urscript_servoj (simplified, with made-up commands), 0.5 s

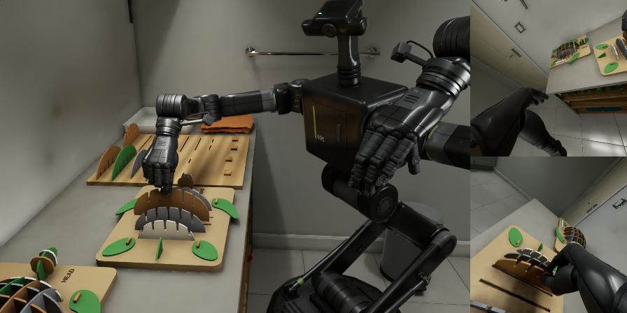R joints 92 23 -68 81 79 -66 -1, 605 0 914, 6 5 -100, 56 82 7, 0, tips 15 39 124, 16 54 126, 7 43 69, -10 41 61, -21 41 55. L joints 25 95 31 103 97 -98 16, 378 472 1109, 0 0 -100, -100 0 0, 96, tips 15 12 123, 21 -106 124, 4 -106 125, -13 -107 122, -28 -104 102. Torso joints 181. Base. Camera 818 863 1362, -39 -84 -38, -90 43 -1
right: servoj([1.5973, 0.4016, -1.1921, 1.4201, 1.3733, -1.1450, -0.0124])
right: rq_move(255)
right: set_thumb([0.015, 0.039, 0.124])
right: set_index([0.016, 0.054, 0.126])
right: set_middle([0.007, 0.043, 0.069])
right: set_ring([-0.010, 0.041, 0.061])
right: set_little([-0.021, 0.041, 0.055])
left: servoj([0.4353, 1.6611, 0.5352, 1.8014, 1.6903, -1.7047, 0.2783])
left: rq_move(0)
left: set_thumb([0.015, 0.012, 0.123])
left: set_index([0.021, -0.106, 0.124])
left: set_middle([0.004, -0.106, 0.125])
left: set_ring([-0.013, -0.107, 0.122])
left: set_little([-0.028, -0.104, 0.102])
set_torso([0.181])
set_base([0.000, 0.000, 0.0000])

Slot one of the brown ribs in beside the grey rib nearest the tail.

right: servoj([1.5726, 0.4038, -1.2009, 1.4272, 1.3548, -1.1263, -0.0145])
right: set_thumb([0.015, 0.043, 0.124])
right: set_index([0.017, 0.050, 0.124])
right: set_ring([-0.010, 0.040, 0.061])
set_base([0.000, 0.000, 0.0002])
